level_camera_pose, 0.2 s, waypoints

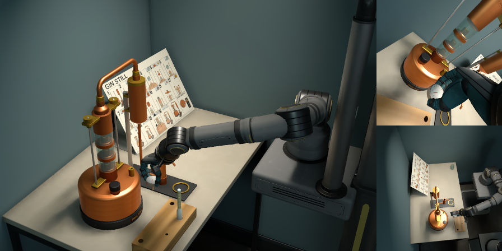R -112 927 1180, 0 100 -1, -70 0 72, 32, tips 13 17 104, 18 62 105, 3 62 105. Base. Camera 1841, 0 53 85, 100 0 0
R472732545500600499430500572032t500500500i500500500m500500500 B500500500

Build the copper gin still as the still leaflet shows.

R462725558499600499431500573018t503529491i499482495m501489497
